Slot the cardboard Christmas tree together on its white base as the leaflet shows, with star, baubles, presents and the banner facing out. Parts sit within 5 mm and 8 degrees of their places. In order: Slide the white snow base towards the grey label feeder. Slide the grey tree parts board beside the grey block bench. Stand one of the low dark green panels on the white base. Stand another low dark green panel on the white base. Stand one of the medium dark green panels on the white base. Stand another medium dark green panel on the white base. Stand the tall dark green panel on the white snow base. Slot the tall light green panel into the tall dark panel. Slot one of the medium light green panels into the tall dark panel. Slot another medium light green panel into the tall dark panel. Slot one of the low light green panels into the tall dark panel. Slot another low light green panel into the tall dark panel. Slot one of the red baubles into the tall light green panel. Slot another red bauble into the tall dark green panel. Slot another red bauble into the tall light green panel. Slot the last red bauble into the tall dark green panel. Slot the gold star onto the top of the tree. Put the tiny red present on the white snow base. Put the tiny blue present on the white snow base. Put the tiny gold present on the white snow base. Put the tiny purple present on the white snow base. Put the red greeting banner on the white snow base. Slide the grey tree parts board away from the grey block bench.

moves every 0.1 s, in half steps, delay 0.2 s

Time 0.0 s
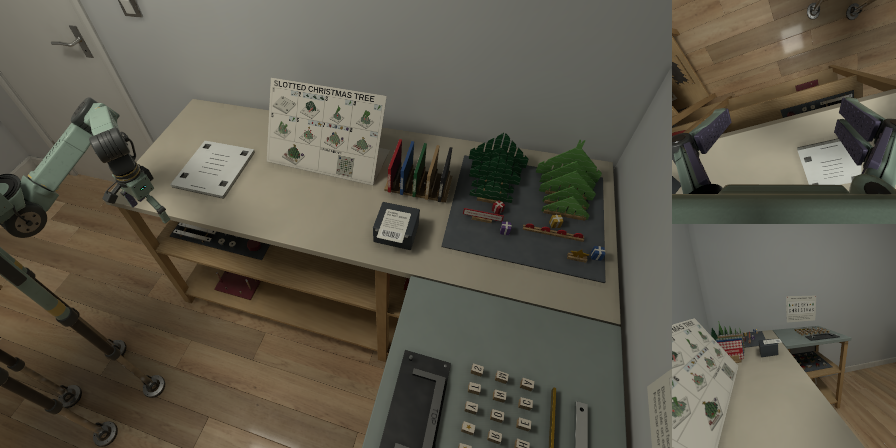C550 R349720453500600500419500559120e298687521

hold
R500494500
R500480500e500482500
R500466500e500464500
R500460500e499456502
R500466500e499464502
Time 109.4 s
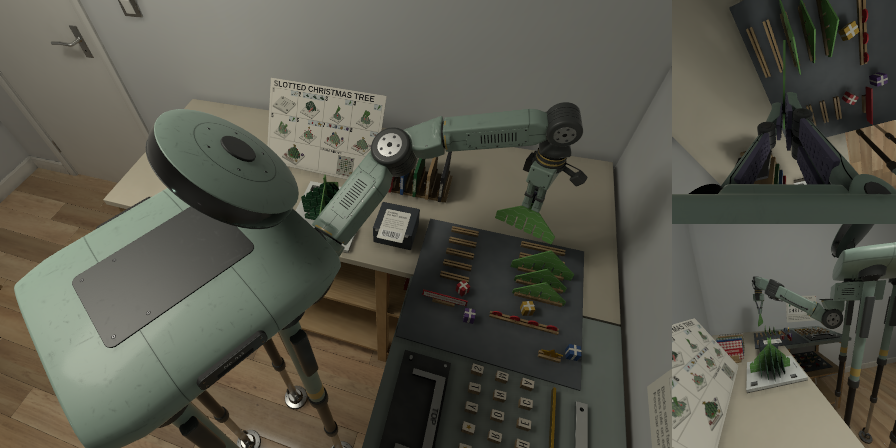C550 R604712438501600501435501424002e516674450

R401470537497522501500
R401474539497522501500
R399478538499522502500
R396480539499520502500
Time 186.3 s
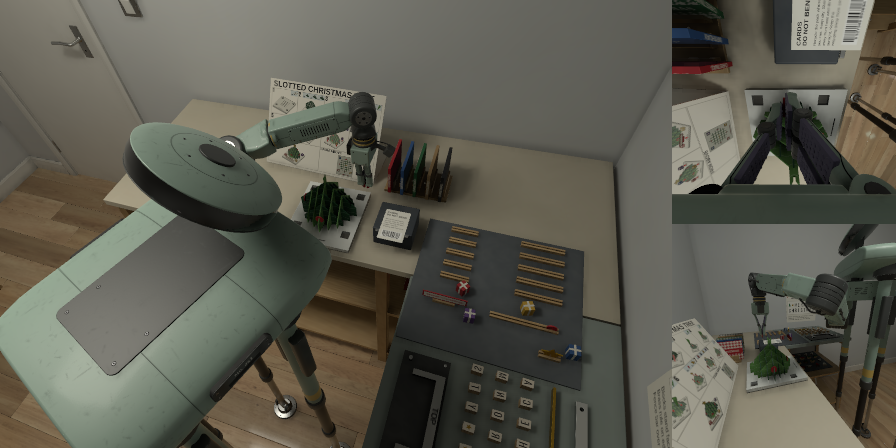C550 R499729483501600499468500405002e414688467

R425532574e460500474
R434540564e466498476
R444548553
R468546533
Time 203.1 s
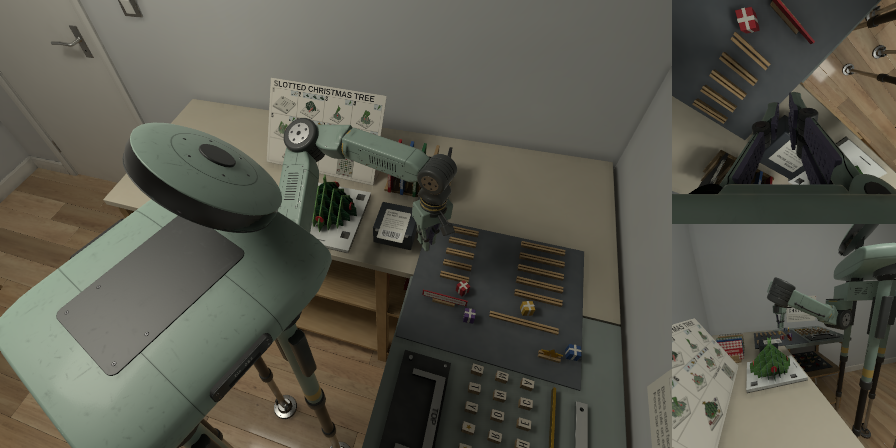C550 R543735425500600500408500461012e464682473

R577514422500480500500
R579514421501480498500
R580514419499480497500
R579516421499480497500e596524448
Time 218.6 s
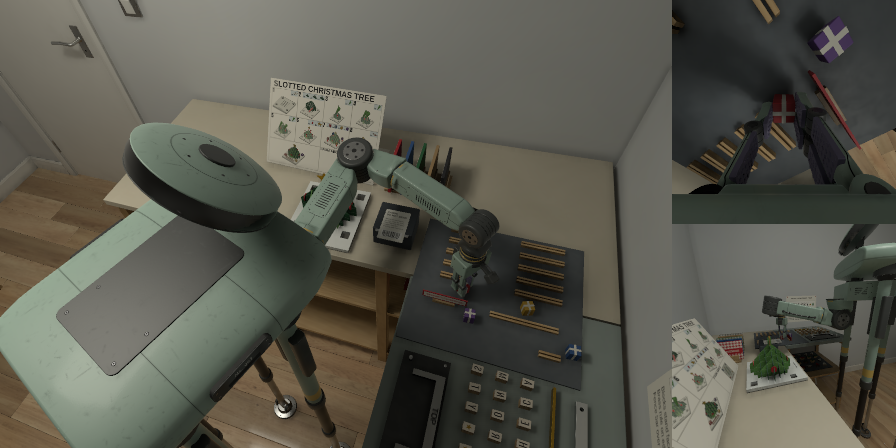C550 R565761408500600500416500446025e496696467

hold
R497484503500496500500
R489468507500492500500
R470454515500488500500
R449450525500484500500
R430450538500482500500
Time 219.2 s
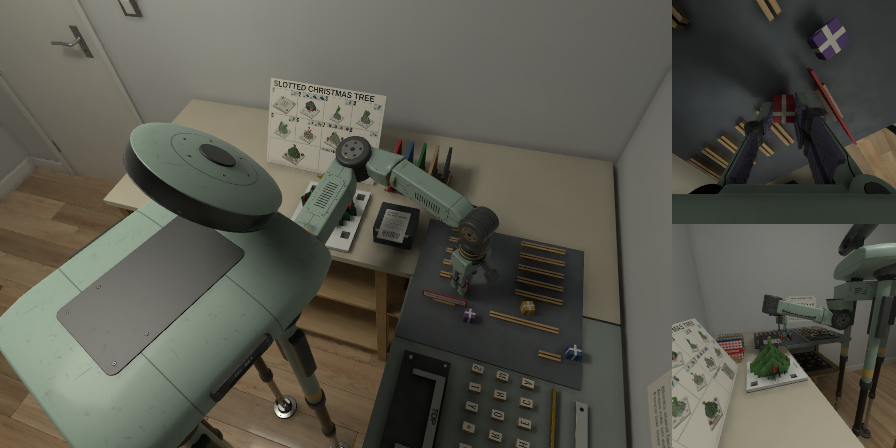C550 R564758409500600500417500444025e494695467

R417454546499484502500
R410462550499486502500
R410468550499488502500
R409472552499488502500
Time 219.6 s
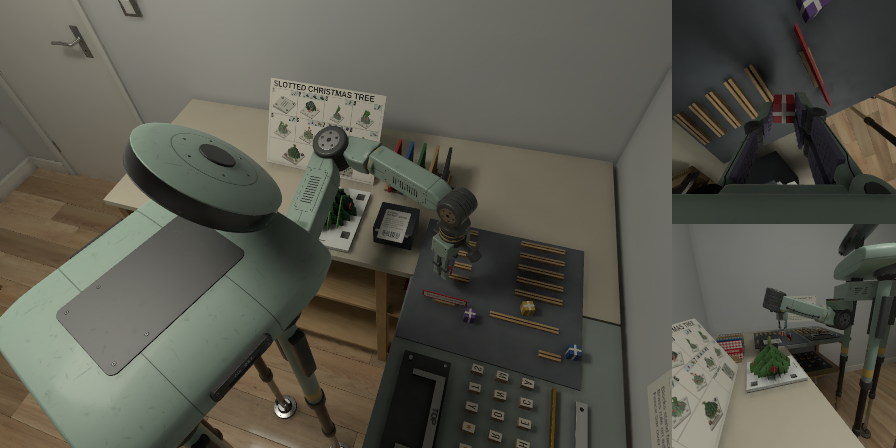C550 R550748416501600500424501435025e478689472

R407474551499488502500
R405478551499488502500
R403480552501488503500
R404484552499490502500
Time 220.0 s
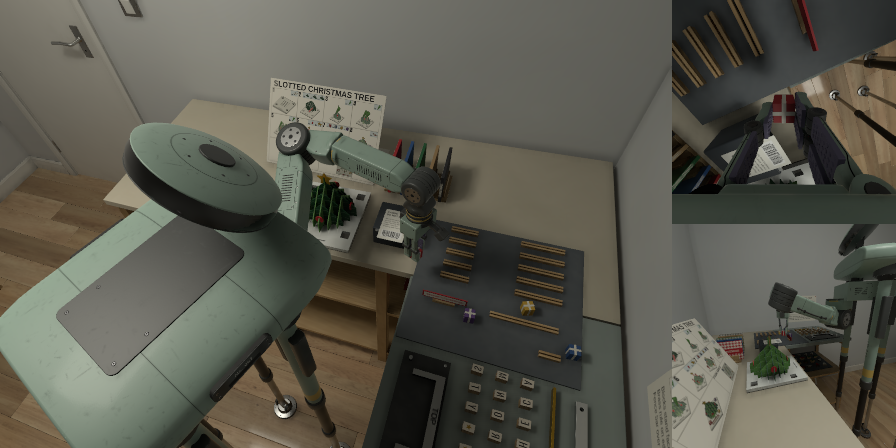C550 R528741428502600500431501427025e448688476

R406486553499490504500e387532485
R404488554499490504500e382528473
R404490552501490503500e379500451
R404494552501490503500e375492437
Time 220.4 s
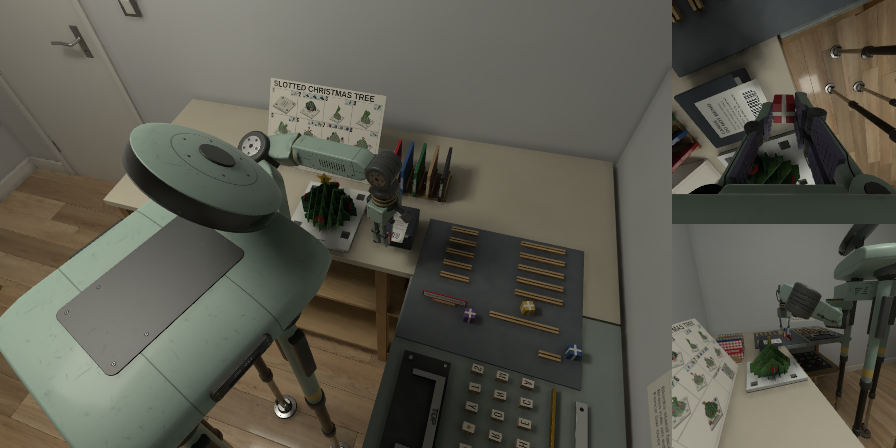C550 R508737439501600499437500422025e422694472

R403496552499490502500e378490423
R404500552499490502500e387500420
R402502554500488500500e398494407
R402506554502488501500e410502409
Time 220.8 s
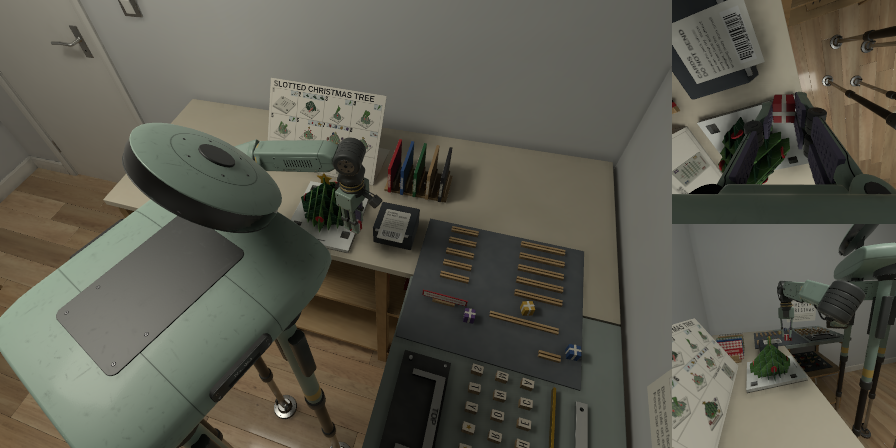C550 R490736449501600500442500418025e402693462

R404510552501488503500e422492406
R407516551499488502500e437502416
R409524552500486500500
R410536550502484501500
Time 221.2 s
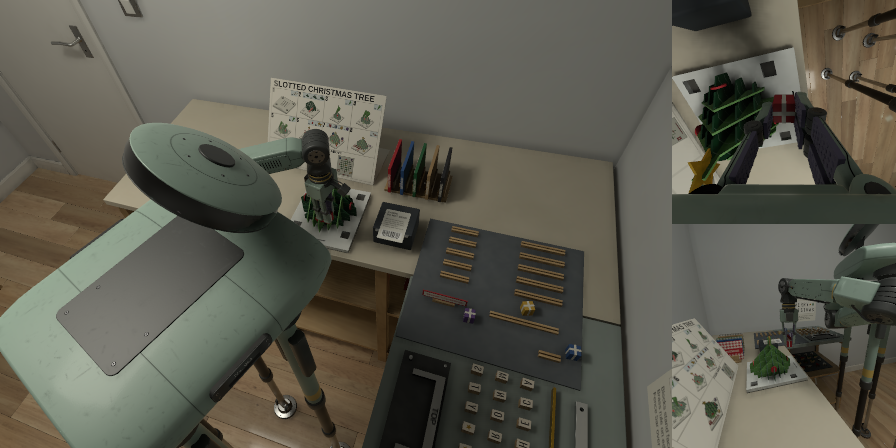C550 R469737460501600500450500414025e382693442

R417548546501484503500
R433558537501484503500
R453564527502486501500
R477554513502488501500
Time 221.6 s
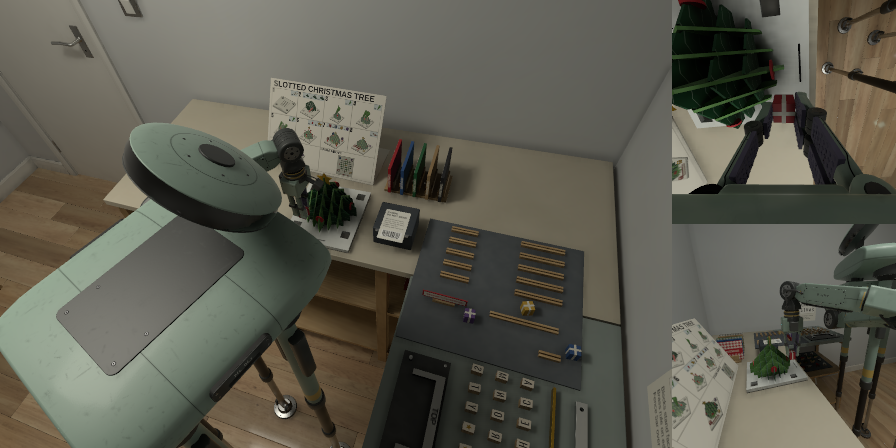C550 R448746471501600499461500408025e370703427

R492538506
R499520502499496502500
R500506500500498500500
hold
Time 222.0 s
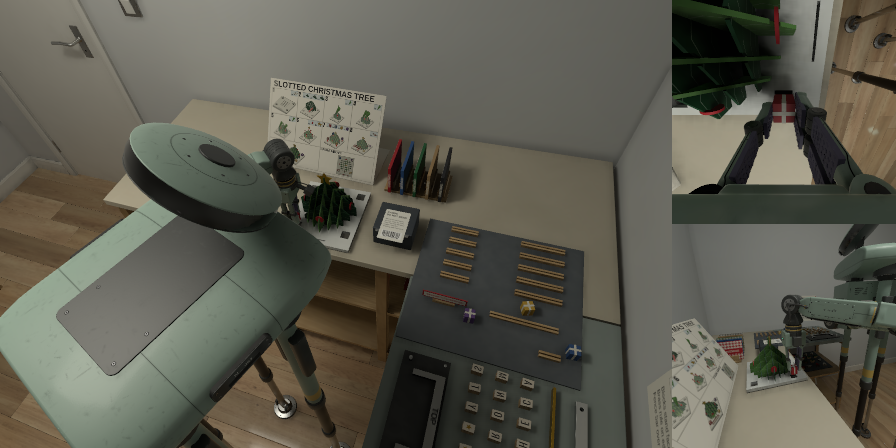C550 R444756474500600500467500406025e369707424

hold
hold
R502504501
R502508501
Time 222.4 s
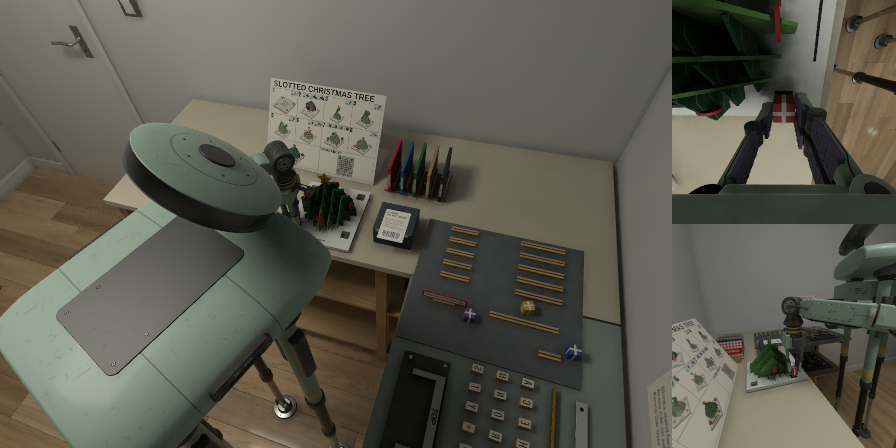C550 R444756474500600500468500405025e369707424

R500510500
R500510500
R500510500
R500510500
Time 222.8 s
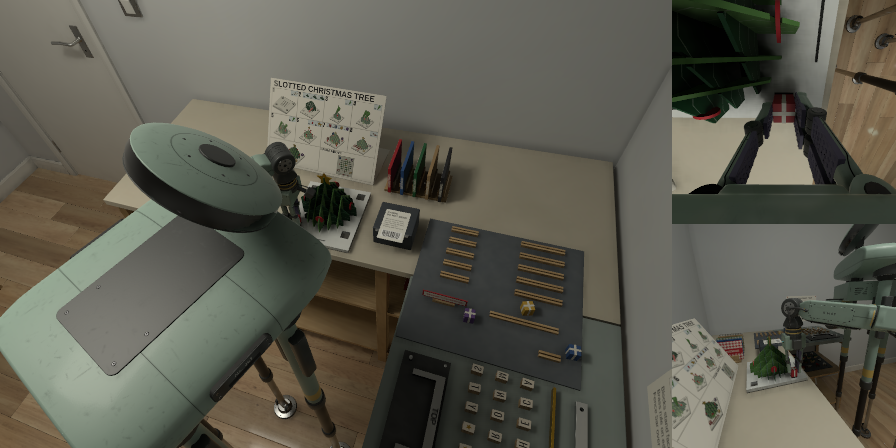C550 R444758474500600500468500405025e369708424

R500510500
R500510500
R500508500
R500508500500500500510
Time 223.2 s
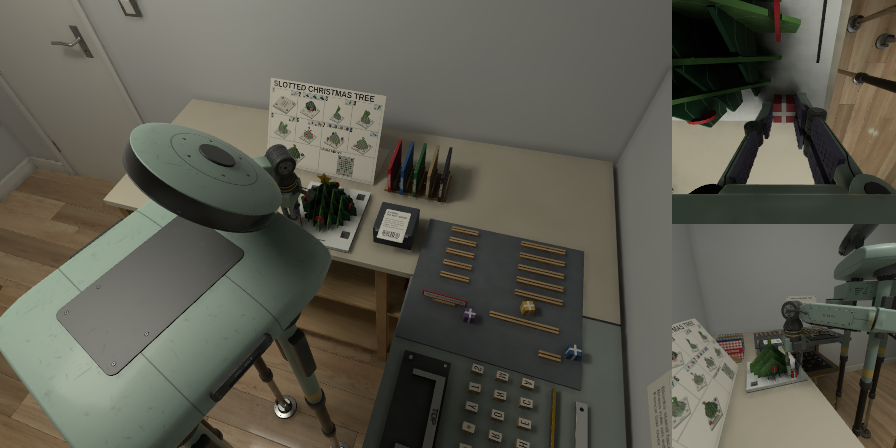C550 R444760474500600500468500405025e369709424

R500506500500500500508
hold
hold
hold
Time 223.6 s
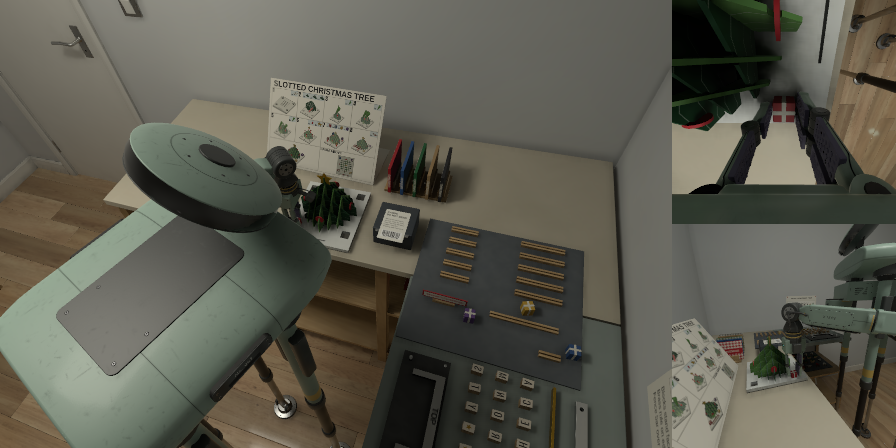C550 R444762474500600500468500405033e369710424

hold
R501482498
R503462499500500500505
R511442493
R522428486
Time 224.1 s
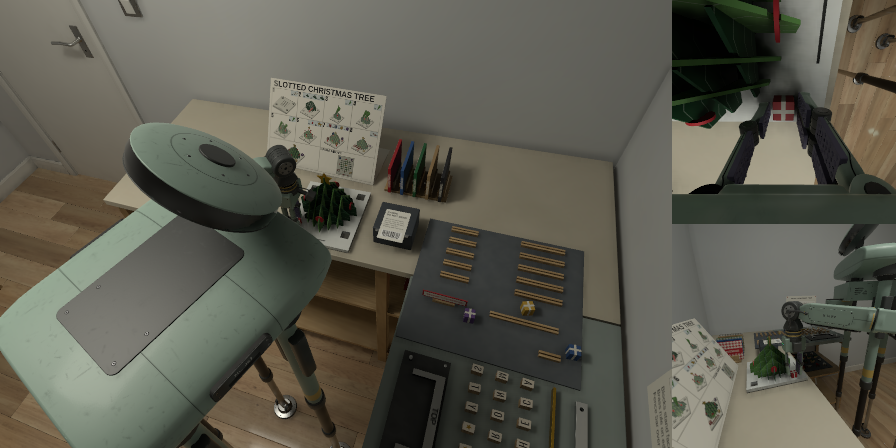C550 R444759474501600500468500405033e369709424

R543426472500498500500
R564432460
R580448451
R585462446
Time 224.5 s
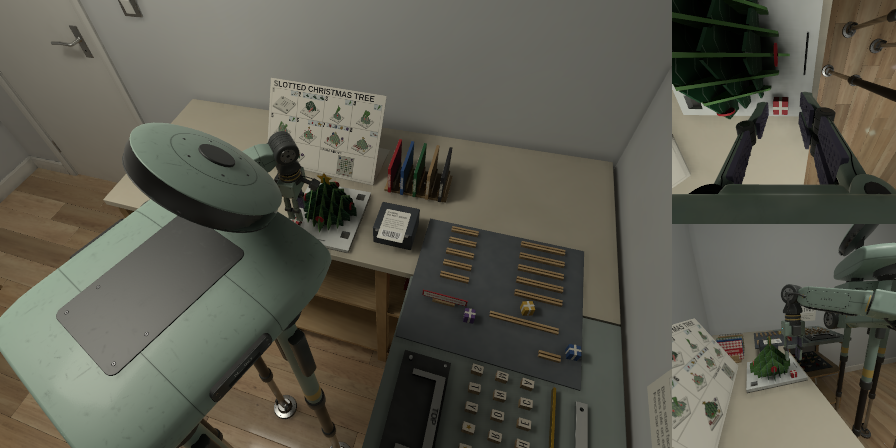C550 R451744470500600501469501405038e371701427

R591472442498498499500
R594478441e559440556
R594484439e566440554
R596488439e578460568
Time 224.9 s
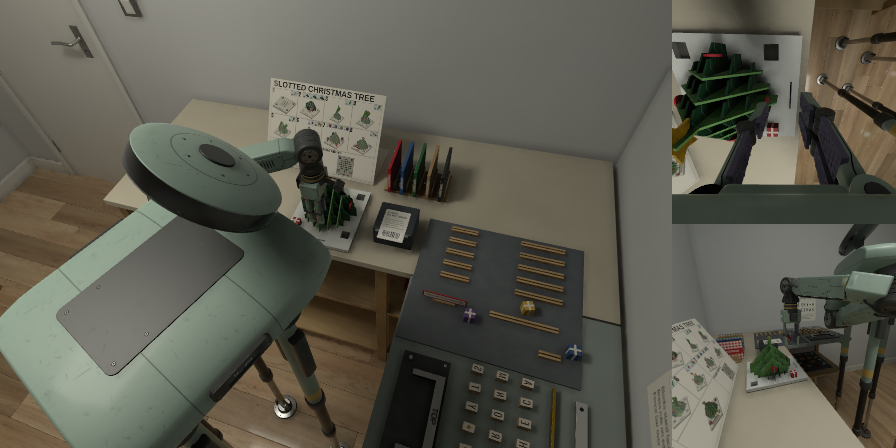C550 R471736457500600500470500405038e383686440

R596494439e590484583
R594496441e601502589
R597498437e616506587
R594500441e623506575
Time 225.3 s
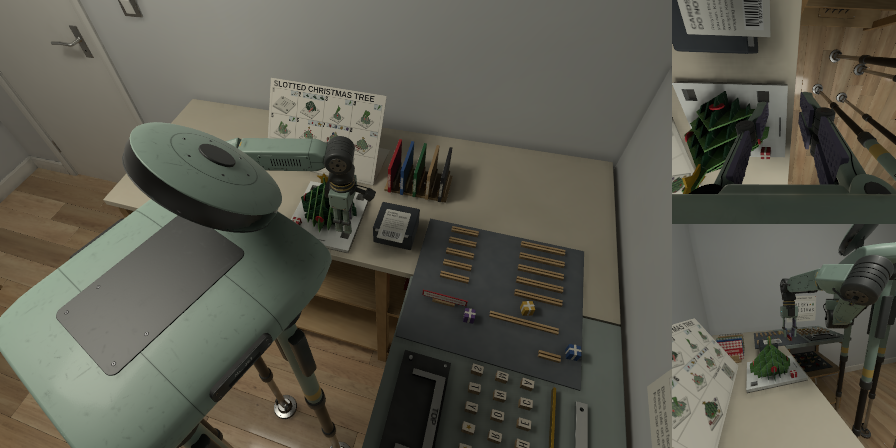C550 R489734445500600500470500405038e396680451

R594504441499498497500e632512567
R596504439e641516558
R596506441e640510541
R594508441e641512526
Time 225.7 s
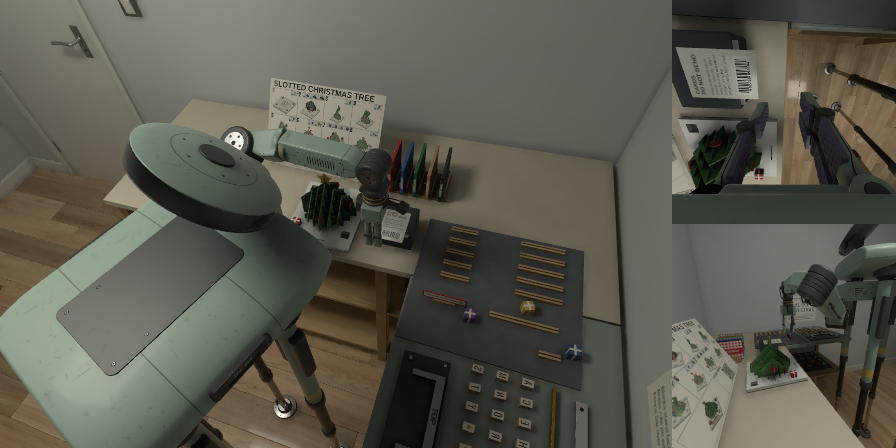C550 R509734433500600500471500404038e423681468

R596508439e643512514
R596510441e630500497
R594510441e631508487
R594512441501498498500e628522484
